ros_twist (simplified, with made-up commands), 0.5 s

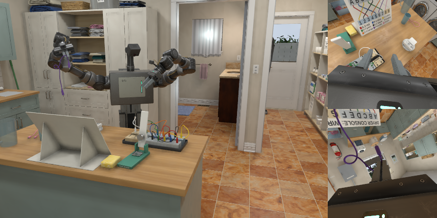R 648 -412 542, 89 24 -38, -16 96 24, 3. L 604 36 355, 15 -73 -67, -98 -20 0, 54. Base. Camera 2258 -195 631, -95 20 -25, 21 98 0

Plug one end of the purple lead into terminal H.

right_twist: {linear: {x: -0.043, y: 0.286, z: 0.002}, angular: {x: 0.00, y: 0.00, z: 0.98}}
right_gripper: {position: 0.005}
left_twist: {linear: {x: 0.000, y: 0.000, z: 0.000}, angular: {x: 0.00, y: 0.00, z: 0.00}}
left_gripper: {position: 0.054}
cmd_vel: {linear: {x: 0.000, y: 0.000}, angular: {z: 0.000}}
